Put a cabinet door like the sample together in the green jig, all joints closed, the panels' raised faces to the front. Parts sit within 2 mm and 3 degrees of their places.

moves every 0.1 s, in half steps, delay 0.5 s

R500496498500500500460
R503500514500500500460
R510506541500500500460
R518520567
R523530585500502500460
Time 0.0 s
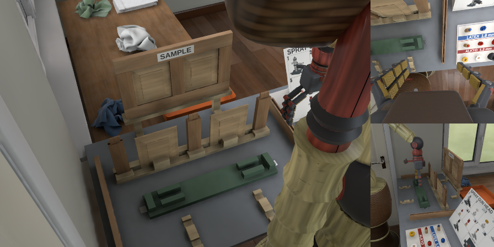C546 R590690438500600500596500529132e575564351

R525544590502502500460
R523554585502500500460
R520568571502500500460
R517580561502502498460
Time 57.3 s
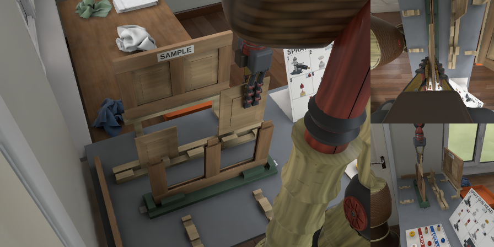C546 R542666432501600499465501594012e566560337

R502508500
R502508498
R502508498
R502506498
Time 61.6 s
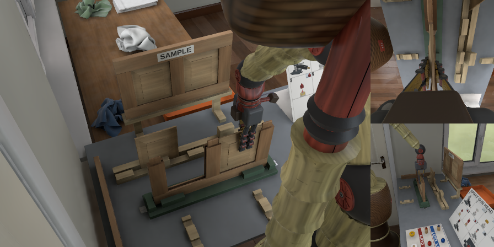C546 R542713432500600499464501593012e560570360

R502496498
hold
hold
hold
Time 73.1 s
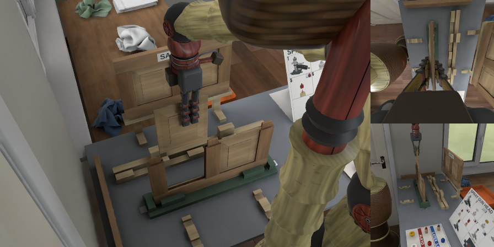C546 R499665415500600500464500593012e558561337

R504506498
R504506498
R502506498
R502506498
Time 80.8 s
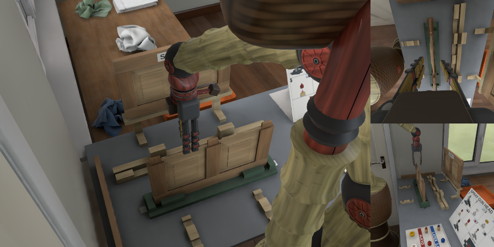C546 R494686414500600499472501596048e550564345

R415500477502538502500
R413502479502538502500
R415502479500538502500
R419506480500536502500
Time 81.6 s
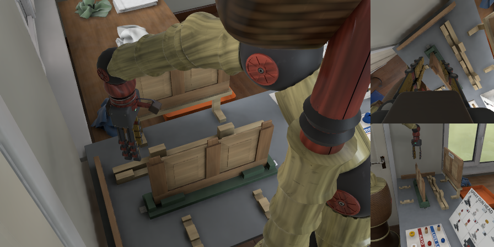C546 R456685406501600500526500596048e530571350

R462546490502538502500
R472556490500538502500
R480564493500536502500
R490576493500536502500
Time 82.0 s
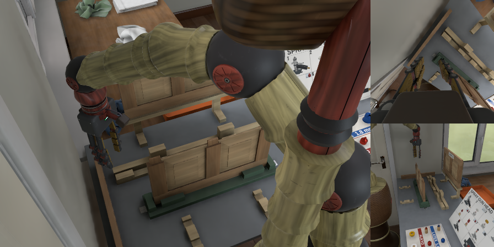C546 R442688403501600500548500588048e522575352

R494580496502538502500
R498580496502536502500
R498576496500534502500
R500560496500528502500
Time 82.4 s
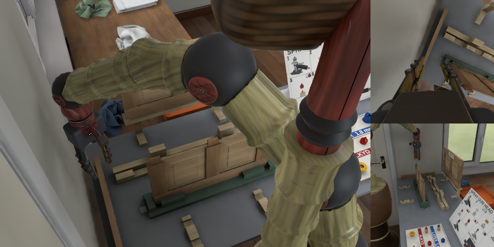C546 R432700401501600500573500568048e512583355

R502542498500520500500
R502520498500510500500
hold
hold
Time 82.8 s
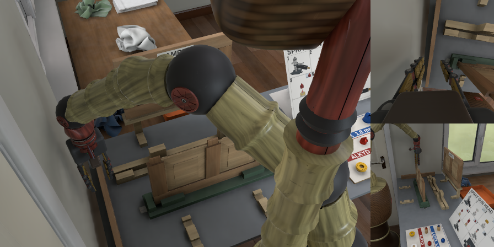C546 R431717400500600500588500547048e506590358

hold
hold
R502516498
R502538496
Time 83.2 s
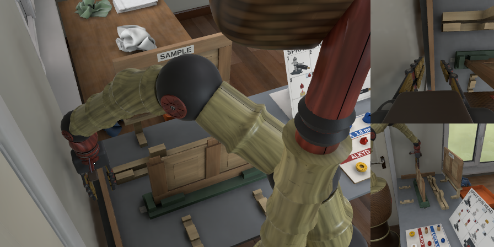C546 R430726400501600499593499536048e503593359

R502560496
R502568498502500502500
R504574498
R504568498
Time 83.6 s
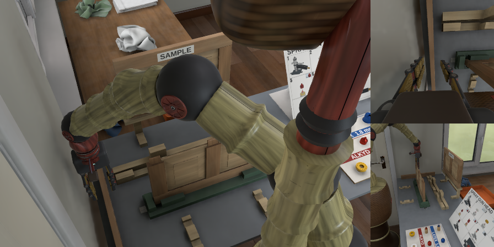C546 R430726400500600499593500536048e503593359

R504552498
R504536498
R502516498
hold
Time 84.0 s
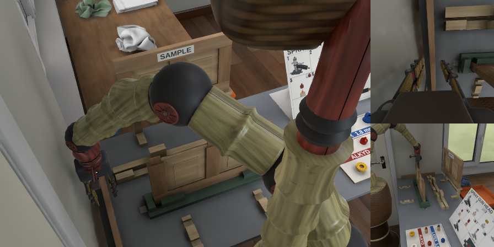C546 R430739400500600500593500535048e498601362

hold
hold
hold
hold
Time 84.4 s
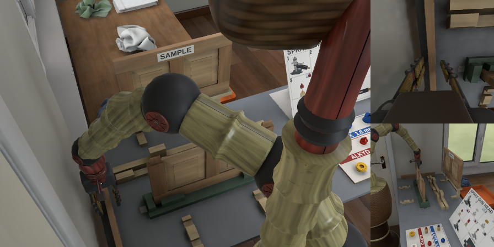C546 R430750400500600500593500536048e495606363

hold
R502496500500500500460
R502496498500500500460
R502496498500500500460
hold
R504496500500500500460
R504496500500500500464
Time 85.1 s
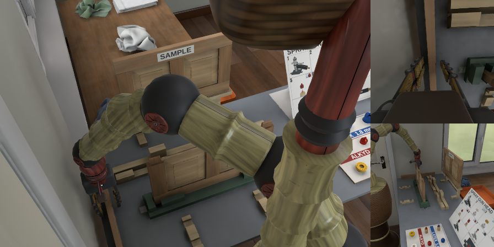C546 R430750400500600500593500536048e495606363

hold
R502496498
hold
hold
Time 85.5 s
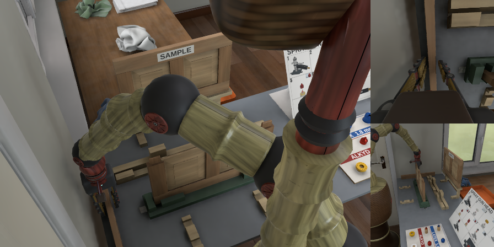C546 R430750400500600500593500536028e495606363

R502482498
R502458498
R502426498
R502400498
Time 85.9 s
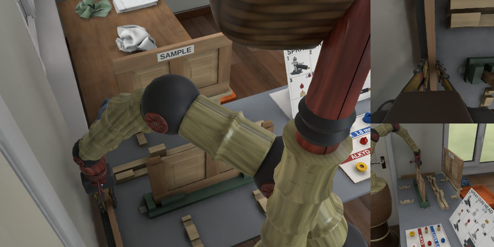C546 R430750400500600500593500536019e495606363

R502386500
R502382500
R500382500
R500384500
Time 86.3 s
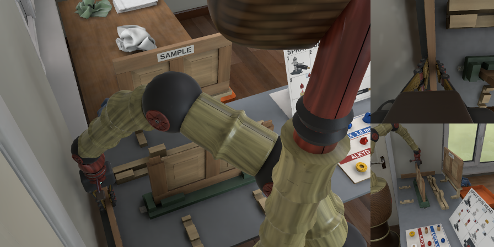C546 R430743400500600500593500536018e498601362

R504382498
R512382499500496500500
R526386497500488500500
R546396495500478498500
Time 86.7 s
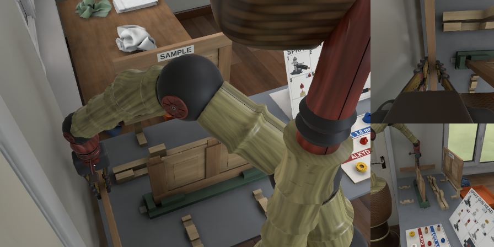C546 R430720400500600500593500536018e506590357

R562410493500470498500
R574430494500466500500
R578448498498464500500
R578460500498462498500
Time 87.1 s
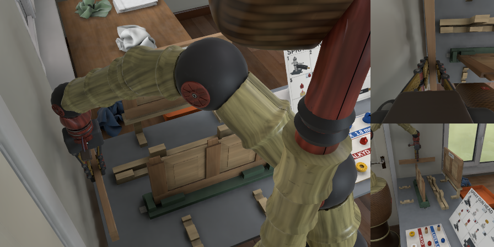C546 R432697400499600500592501539018e515580353

R576468504500462498500
R574476506500462498500
R574482508500462498500
R573486512500462498500
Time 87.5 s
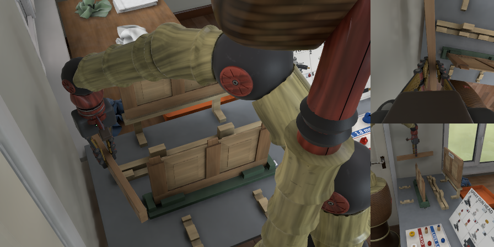C546 R447682399499600500580501560018e529570347

R573492516500462498500
R571494518500462498500
R571498520500462500500
R571500522500464500500
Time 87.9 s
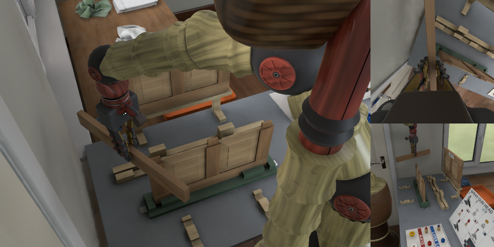C546 R460678400499600500563501577018e538567344

R573502526500464498500
R570504530502462498500
R570506534502462498500
R572506538500462500500
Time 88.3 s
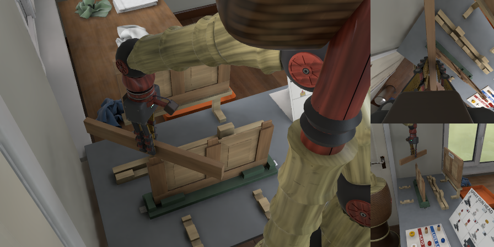C546 R476677404499600500536500593018e548564341

R574508540500464500500
R574510544502464500500
R572510546502464498500
R570510546502464498500
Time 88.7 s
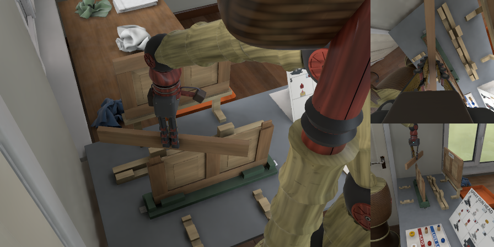C546 R491679410500600500509500600018e553563340

R560510539500468498500
R545506528500478498500
R527502516502488498500
R512502505
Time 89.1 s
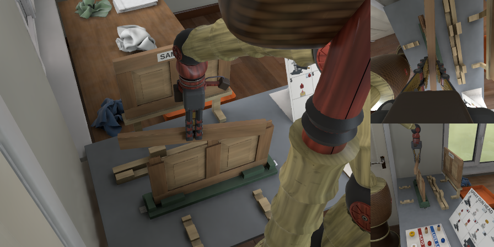C546 R506681419499600500482500598018e557563342

R504502498502498500500
hold
hold
hold
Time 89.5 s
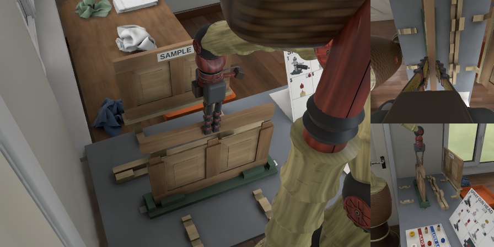C546 R515684426500600500465500594018e558564345

hold
hold
hold
hold
R504498496
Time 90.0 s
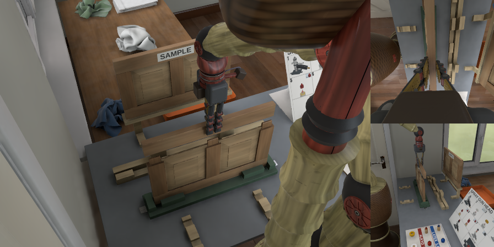C546 R515685426500600500464500593018e558564345

R504500494
R507500490
R507500488
R507502488
R507502490
R506502492
R504504494
R504506496
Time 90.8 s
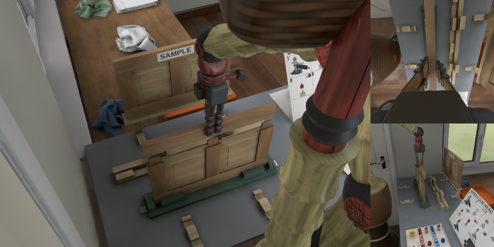C546 R516685425500600500464500593018e558563344

R504508498
R504508498
R502508498
R502506498
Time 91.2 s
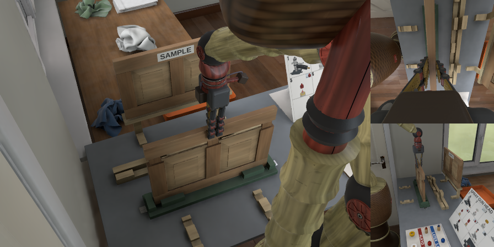C546 R516687423500600500464500593018e558564343

R502506498
R502508498500500500500
R502508498
R504506498
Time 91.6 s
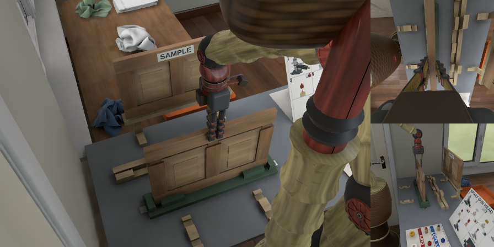C546 R517689423500600500464500593018e558564344

R504506498
R502506498
R502506498
R502504498
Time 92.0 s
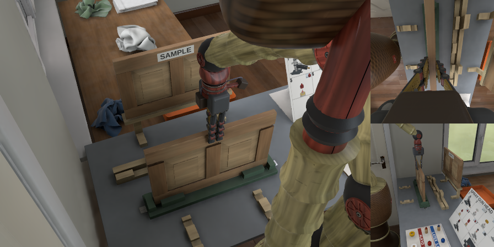C546 R516691423500600500464500593018e557565346

hold
hold
hold
hold
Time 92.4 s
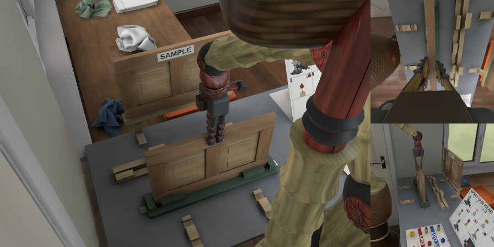C546 R516693423500600500464500593018e557565346

hold
R502496498500500500500
hold
hold
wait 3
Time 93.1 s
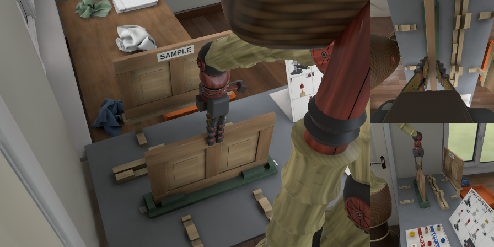C546 R516693423500600501464499593018e557565346

hold
hold
hold
R502496498500500500529
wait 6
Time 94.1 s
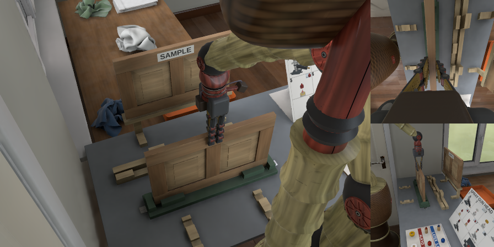C546 R516693423500600501464500593018e557565346

hold
R504488498
R504470498
R504446498
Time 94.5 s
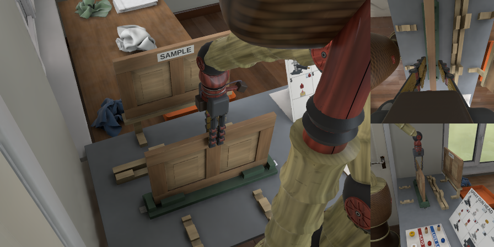C546 R516693423500600501464500593043e557565346

R502422498
R502410498
R502410498
R504426500498500500500
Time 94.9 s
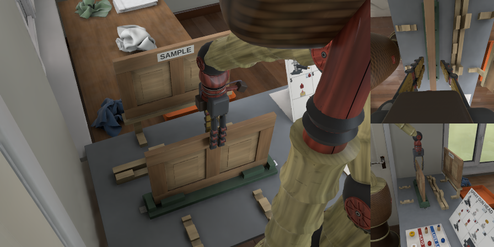C546 R516693423500600501464500593048e557565346

R502448500
R502470500
hold
hold
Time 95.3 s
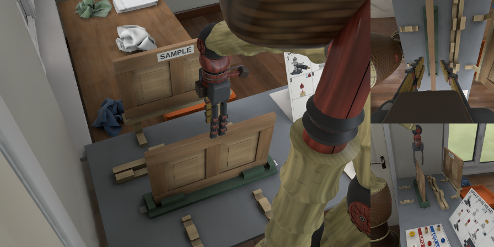C546 R516676423500600501464499593048e561561338

hold
hold
hold
hold
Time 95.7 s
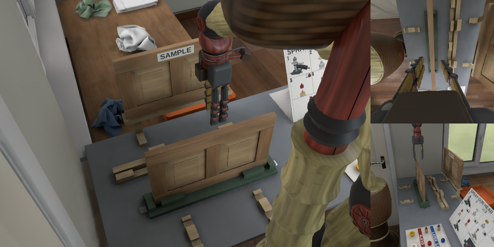C546 R516667423500600500464500593048e562560336

hold
hold
hold
hold
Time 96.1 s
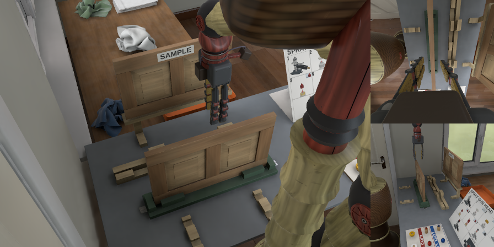C546 R516667423500600500464500593048e562560336

hold
hold
hold
hold
